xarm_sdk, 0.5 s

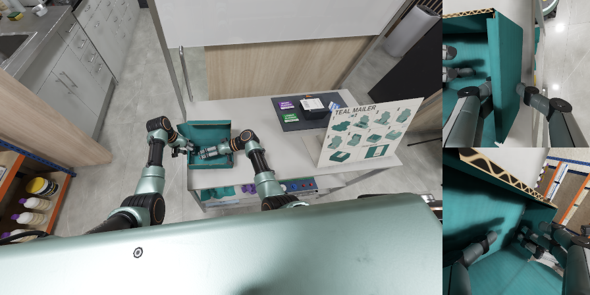R 485 23 46, 7 83 -55, -37 53 76, 60, tips 0 -37 145, 12 40 147, -12 40 146. L 516 108 30, -5 -34 -94, 11 93 -34, 4, tips 0 8 143, 12 -14 146, -12 -13 147. Base. Head -7 60. Camera 118 -8 754, 49 -6 -87, -12 -99 0
right.set_servo_cartesian([484.6, 22.6, 46.1, 125.7, 20.4, -170.6])
right.set_gripper_position(404)
right.move_thumb(0.0, -37.3, 144.6)
right.move_index(11.5, 39.8, 146.5)
right.move_middle(-11.5, 39.6, 146.5)
left.set_servo_cartesian([515.7, 108.5, 29.8, -160.2, -0.4, 173.3])
left.set_gripper_position(27)
left.move_thumb(0.0, 7.6, 143.5)
left.move_index(11.5, -14.1, 146.2)
left.move_middle(-11.5, -13.0, 146.7)
base.move(0.0, 0.0, 0.0)
head.move(-6.9, 60.3)

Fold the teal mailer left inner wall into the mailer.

right.set_servo_cartesian([481.1, 18.7, 36.0, 126.5, 19.4, -170.4])
right.set_gripper_position(582)
right.move_thumb(0.0, -59.6, 144.1)
right.move_index(11.5, 40.2, 146.5)
right.move_middle(-11.5, 40.0, 146.5)
left.set_servo_cartesian([517.6, 107.6, 32.3, -151.8, -0.2, 174.3])
left.set_gripper_position(4)
left.move_thumb(0.0, -8.8, 134.7)
left.move_index(11.5, 2.3, 138.7)
left.move_middle(-11.5, 6.6, 137.0)
